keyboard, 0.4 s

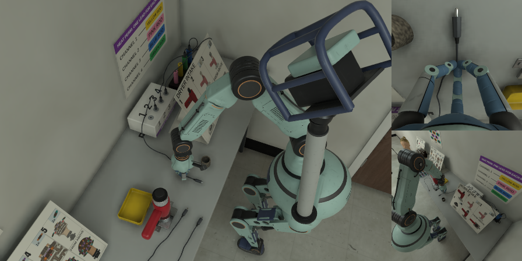R -49 1260 693, 0 100 0, -80 0 -60, 0, tips 0 -8 148, 7 4 148, -4 5 147. Base. Camera 1276, 0 81 59, 100 0 0

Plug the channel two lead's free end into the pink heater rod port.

> a2 s5 e1 z9
